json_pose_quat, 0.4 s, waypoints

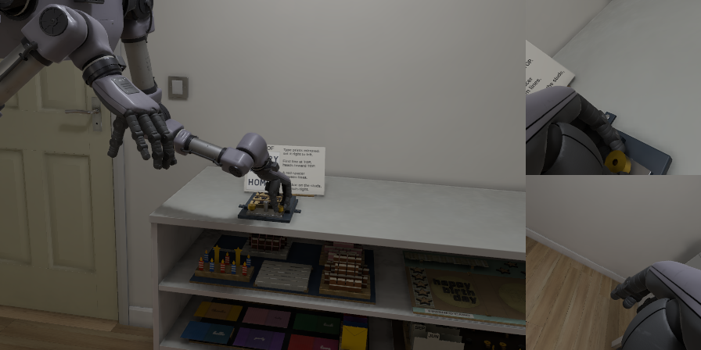R 430 -247 345, 0 0 -100, 100 0 0, 96, tips 15 -12 123, 26 105 124, 5 106 125, -16 106 122, -40 102 103. L 395 470 39, 8 -3 -100, -29 -96 1, 16, tips 15 -31 124, 22 -63 125, 5 -62 125, -12 -43 56, -28 -40 51. Base. Camera 995 -967 558, -40 88 -26, 90 43 4
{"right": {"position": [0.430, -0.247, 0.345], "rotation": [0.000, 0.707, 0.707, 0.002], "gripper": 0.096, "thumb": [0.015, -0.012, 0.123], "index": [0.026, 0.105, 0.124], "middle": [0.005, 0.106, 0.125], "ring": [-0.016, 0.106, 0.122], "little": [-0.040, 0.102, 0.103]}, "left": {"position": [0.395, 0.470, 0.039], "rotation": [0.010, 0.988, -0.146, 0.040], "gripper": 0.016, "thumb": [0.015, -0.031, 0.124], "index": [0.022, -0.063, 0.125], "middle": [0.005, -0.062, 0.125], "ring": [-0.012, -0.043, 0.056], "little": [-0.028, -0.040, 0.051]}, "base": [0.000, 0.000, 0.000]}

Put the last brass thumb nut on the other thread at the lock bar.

{"right": {"rotation": [0.001, 0.707, 0.707, 0.002]}, "left": {"position": [0.394, 0.466, 0.039], "rotation": [0.013, 0.984, -0.176, 0.041], "gripper": 0.019, "thumb": [0.015, -0.030, 0.124], "index": [0.022, -0.064, 0.125], "middle": [0.005, -0.062, 0.124], "ring": [-0.012, -0.042, 0.056], "little": [-0.027, -0.039, 0.051]}}
